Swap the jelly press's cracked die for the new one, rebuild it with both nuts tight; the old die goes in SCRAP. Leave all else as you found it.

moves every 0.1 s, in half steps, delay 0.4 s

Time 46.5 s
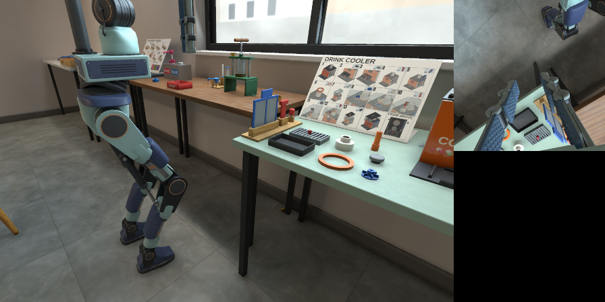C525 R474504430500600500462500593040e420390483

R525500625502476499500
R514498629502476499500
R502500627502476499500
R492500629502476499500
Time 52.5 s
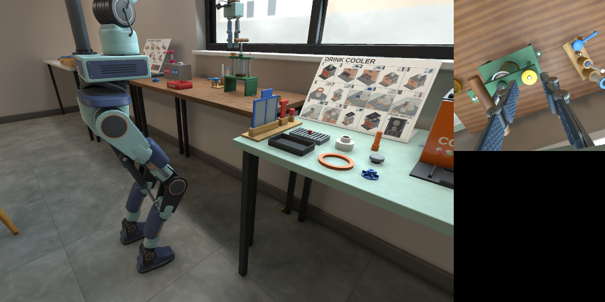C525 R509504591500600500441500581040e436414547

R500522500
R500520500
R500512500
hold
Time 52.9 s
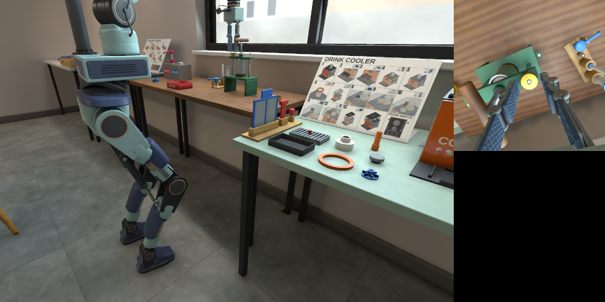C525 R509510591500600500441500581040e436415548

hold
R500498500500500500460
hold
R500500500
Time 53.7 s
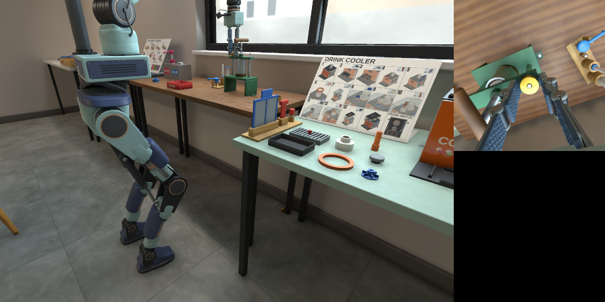C525 R509514591500600500441500581030e437416549

R500500500500470500500
R499500498499436496500
R499500498499408498500
R499500498499396498500
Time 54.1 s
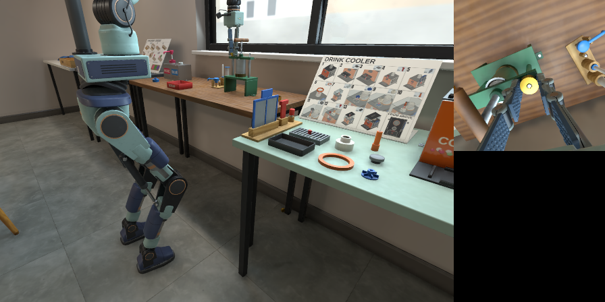C525 R509514591500600500441500581027e437416549

R499500498499392498500
R501498497499390498500
R501498497499388498500
R501498497499388498500
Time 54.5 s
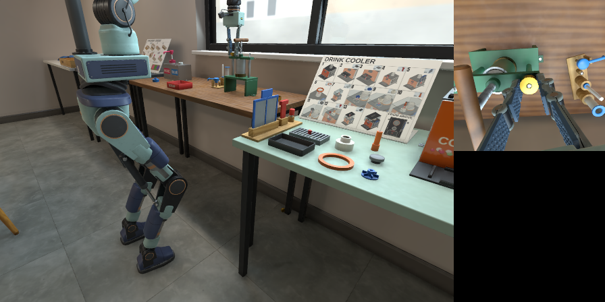C525 R509514591500600500413500549027e439415546

R501498497499388498500
R503498497499390498500
R503498497502390499500
R503498497502388499500
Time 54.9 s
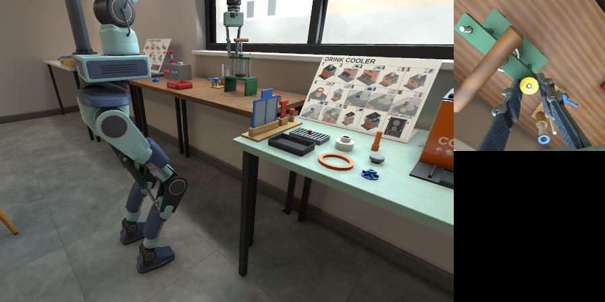C525 R509514591500600500405500469027e442414542

R504498499502390499500
R504498499501388497500
R504498499501390497500
R504498499500390500500
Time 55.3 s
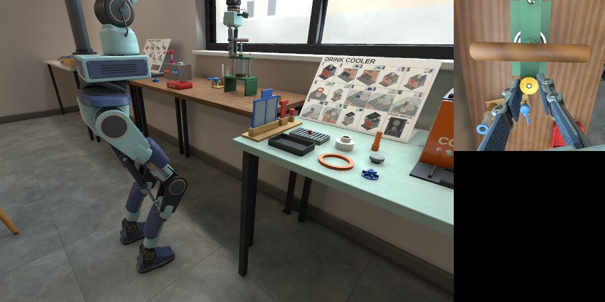C525 R509514591500600500459499409027e445414538

R504498499500388500500
R504498499499388498500
R504498499499388498500
R504498499501390497500
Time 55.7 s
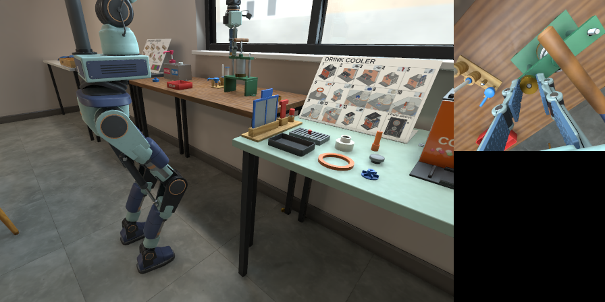C525 R509514591500600500540500408027e449413534

R504498499502388499500
R502498499499390498500e523508476
R502498499499390498500
R502498499500388500500
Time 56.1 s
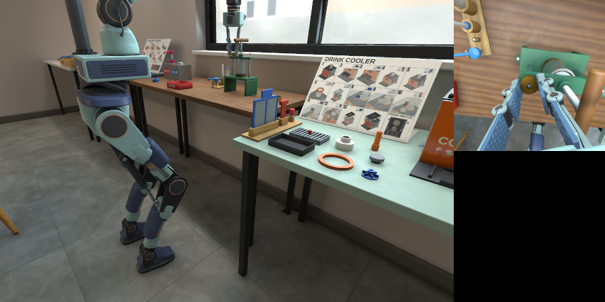C525 R509514591500600500595500468027e453414530

R502498499502388499500
R502498499502390499500
R501498497500390500500
R501498497500390500500
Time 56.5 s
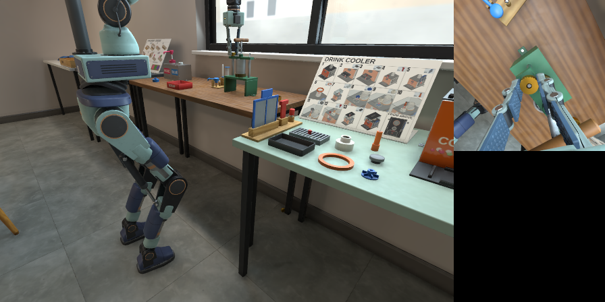C525 R509514591500600499587500549027e457416525

R501498497500390500500
R501498497500390500500
R500498496500400500500
R500498496502414499500
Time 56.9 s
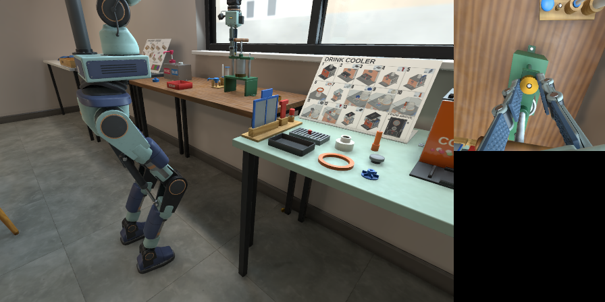C525 R509514591500600500523501597027e462418521

R502498495500446500500
R502498495500480500500
hold
hold
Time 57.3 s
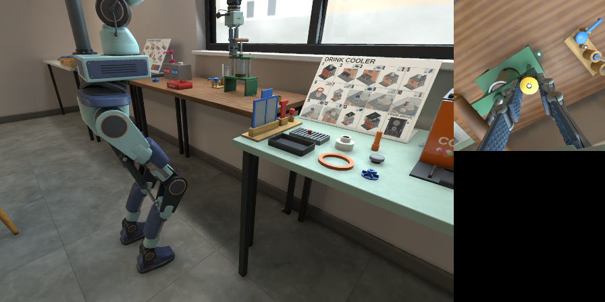C525 R509514591500600500446500584027e466421518

R502498495500502500511
hold
hold
hold
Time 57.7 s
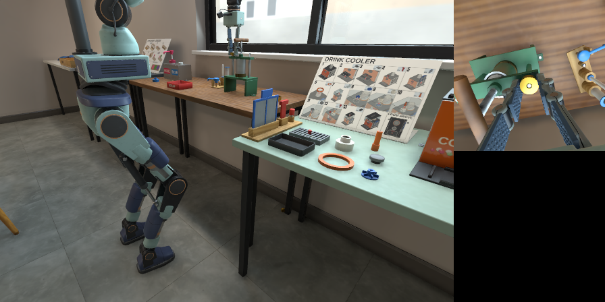C525 R509514591500600500427500569027e467422517

R496502501500516500500
R498502501500548500500
R498500501500578500500
R499500503500598500500
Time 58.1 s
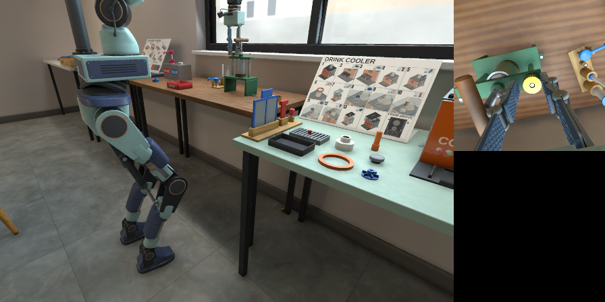C525 R510513590500600500428500569038e467422516

R500500500500608500500
R500500500501610502500
R500498500501610502500
R501498502500612500500
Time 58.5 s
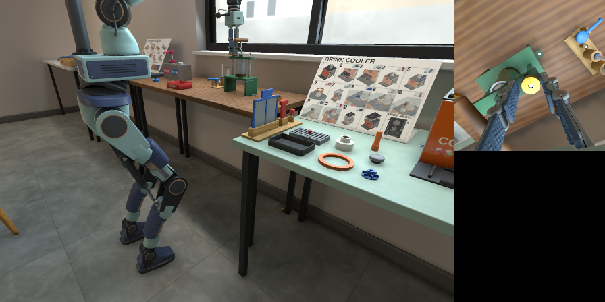C525 R509513590500600500462500593038e465420518

R499500503500610500500e485492516
R498500501500610500500
R500500500500610500500
R500500500501610502500
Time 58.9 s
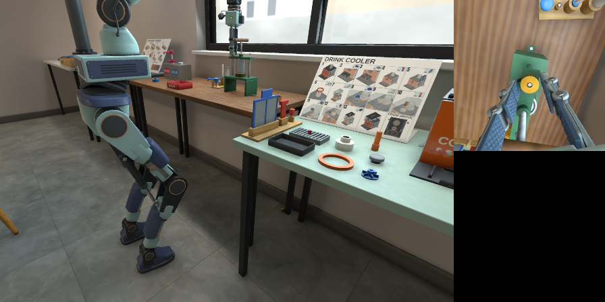C525 R509513590500600500543500590038e460417522

R500500500501610502500
R500500500500610500500
R499500503500612500500
R500500500500612500500
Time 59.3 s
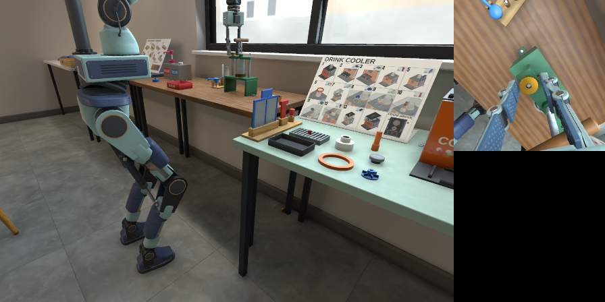C525 R509513591500600500596500529038e456415526

R500500500501612502500
R498500501501610502500
R500500500500612500500
R500500500500610500500
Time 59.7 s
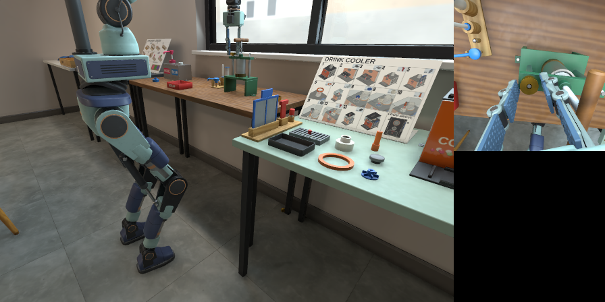C525 R509513591500600500586500448038e452414530

R500500500500612500500
R500500500500612500500
R498500501501612502500
R498500501501610502500
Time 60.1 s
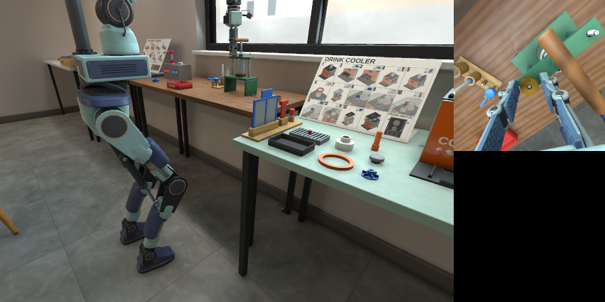C525 R509513591500600500520500402038e449413534

R500500500500612500500
R501500502500612500500
R500500500500610500500
R500502500500612500500
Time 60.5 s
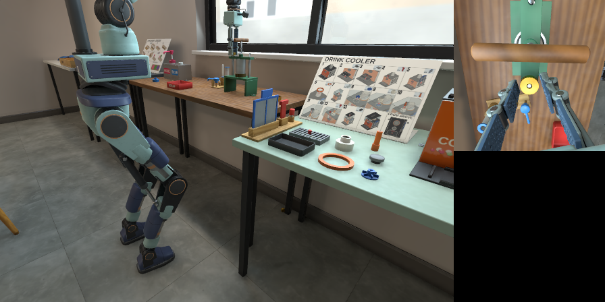C525 R509513591500600500441500419038e445413538

R498502501500610500500
R500502500501612502500
R500500500501606502500
R500500500500594500500
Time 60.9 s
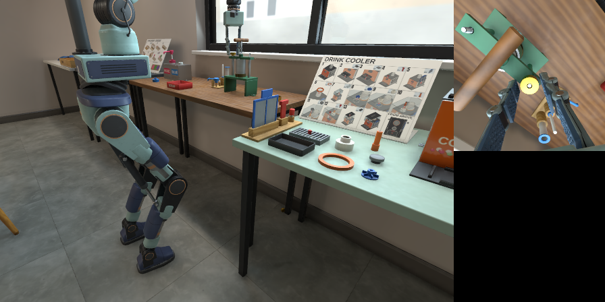C525 R509513591500600500401500490038e441414543

R500500500500570500500
R500500500500536500500
hold
hold
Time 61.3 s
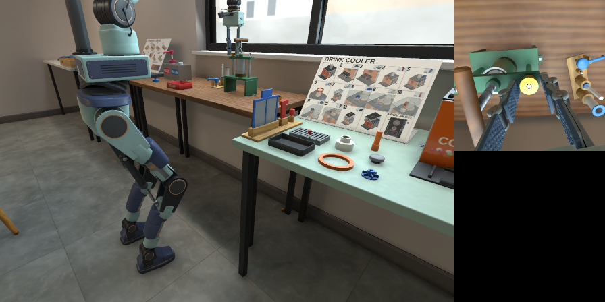C525 R509513591500600500424500564038e438416547

R500500500498498501462
hold
hold
hold
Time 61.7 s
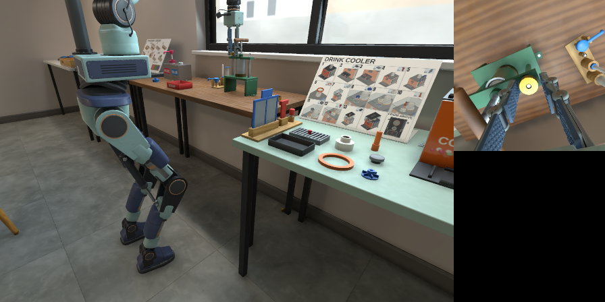C525 R509513591500600500441500581038e436416549

hold
hold
R498500501502484499500
R498500501502452499500
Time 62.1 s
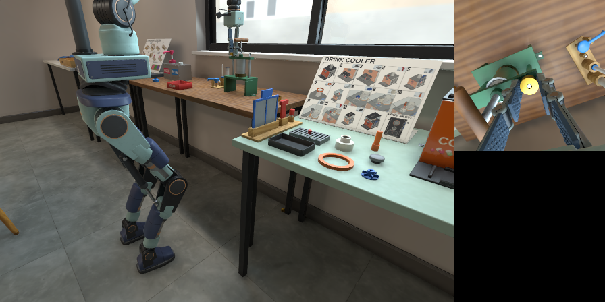C525 R509513591500600499441500581028e436417549

R498500501500422500500
R500498500500402500500
R500498500500392500500e520490473
R500498500500390500500
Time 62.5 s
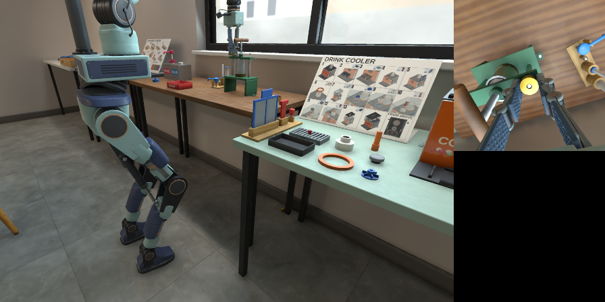C525 R509513591500600500433500575027e436416549

R500498500500388500500
R500498500500390500500
R500498500500390500500
R500498500502390499500
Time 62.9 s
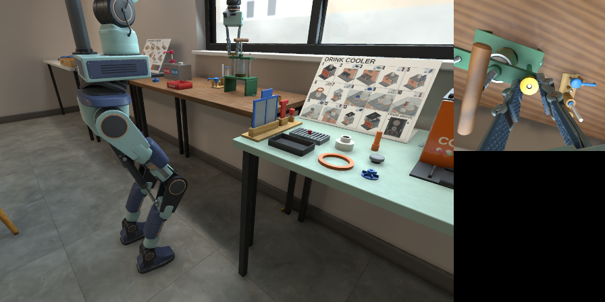C525 R509513591500600500401500510027e440415545

R500498500502390499500
R500498500499390498500
R500498500499388498500
R500498500500388500500
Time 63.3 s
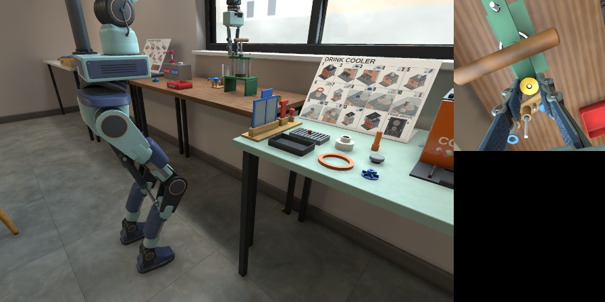C525 R509513591500600500426499433027e443414541

R502498499500388500500
R502498499500390500500
R503498501500390500500
R503498501500390500500
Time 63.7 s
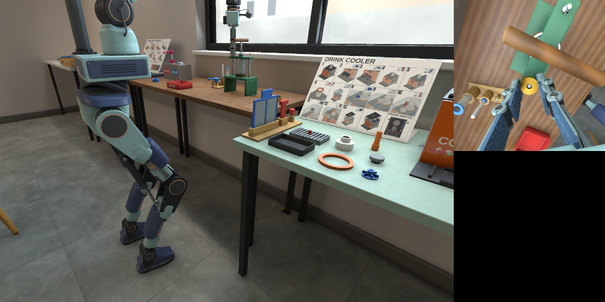C525 R509513591500600499500499400027e447413536

R503498501500390500500
R500498500500390500500
R500498500500388500500
R500498500500388500500e523508475
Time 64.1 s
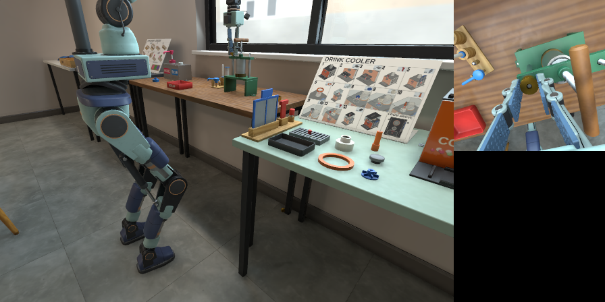C525 R509513591500600500574500433027e450413532

R502498499501390497500
R502498499502390499500
R500498500500390500500
R500498500499390498500
